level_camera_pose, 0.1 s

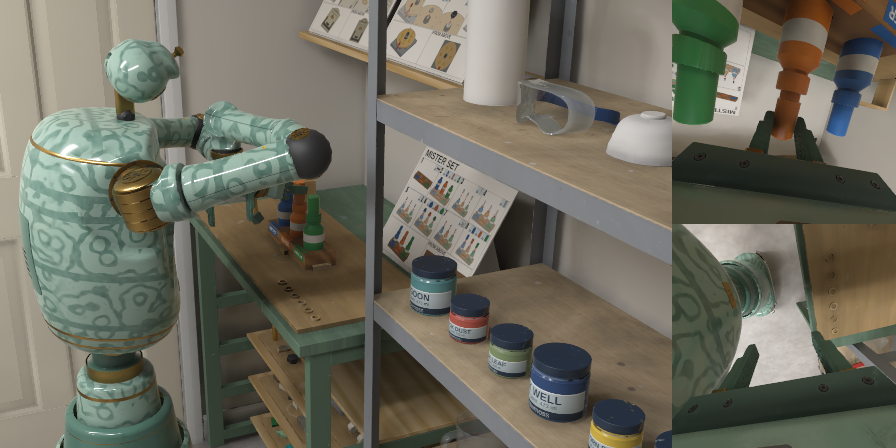R -227 639 1766, 2 100 -2, 93 -1 37, 74. L -98 691 2133, 71 28 65, -67 0 74, 29. Base. Camera 873, 0 35 94, 100 0 0
R443660692502600498593499537074 L476673783571528565433500574029 B500500500

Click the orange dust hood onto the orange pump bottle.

L476673783571528565433500574048
